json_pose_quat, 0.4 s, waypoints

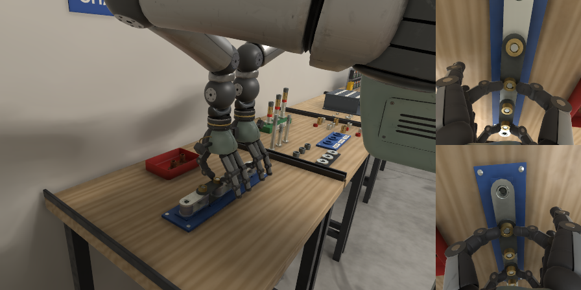R 444 -87 54, -6 0 -100, -100 0 6, 19, tips 0 -21 129, 23 77 145, 0 15 131, -23 78 145. L 444 35 55, -5 1 -100, 100 0 -5, 19, tips 0 21 129, 23 -80 145, 0 -15 132, -23 -80 145. Base. Camera 54 580 415, 55 -75 -36, -79 -61 6
{"right": {"position": [0.444, -0.087, 0.054], "rotation": [0.023, 0.708, -0.706, -0.022], "gripper": 0.019, "thumb": [0.000, -0.021, 0.129], "index": [0.023, 0.077, 0.145], "middle": [0.000, 0.015, 0.131], "ring": [-0.023, 0.078, 0.145]}, "left": {"position": [0.444, 0.035, 0.055], "rotation": [0.020, -0.705, -0.708, 0.015], "gripper": 0.019, "thumb": [0.000, 0.021, 0.129], "index": [0.023, -0.080, 0.145], "middle": [0.000, -0.015, 0.132], "ring": [-0.023, -0.080, 0.145]}, "base": [0.000, 0.000, 0.000]}

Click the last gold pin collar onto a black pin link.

{"right": {"position": [0.443, -0.087, 0.070], "gripper": 0.044, "thumb": [0.000, -0.034, 0.129], "index": [0.023, 0.096, 0.135], "middle": [0.000, 0.030, 0.130], "ring": [-0.023, 0.095, 0.136]}, "left": {"position": [0.443, 0.036, 0.070], "rotation": [0.019, -0.705, -0.708, 0.015], "gripper": 0.042, "thumb": [0.000, 0.033, 0.129], "index": [0.023, -0.095, 0.136], "middle": [0.000, -0.029, 0.130], "ring": [-0.023, -0.096, 0.134]}}
